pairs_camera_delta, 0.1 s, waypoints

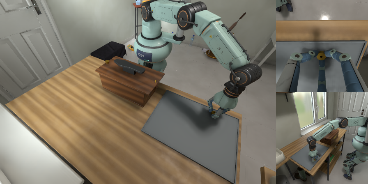R 399 110 645, -1 69 72, 47 64 -61, 18, tips 0 -19 146, 14 8 146, -14 8 146. Base. Camera 561, 1 -69 -72

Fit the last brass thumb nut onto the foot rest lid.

position x=-6 y=-13 z=-10 grip=-15 thumb thumb_x=+0 thumb_y=+9 thumb_z=-4 index index_x=-12 index_y=-7 index_z=-7 middle middle_x=+12 middle_y=-7 middle_z=-7 | base forward=+0 left=+0 turn_left=+0.0
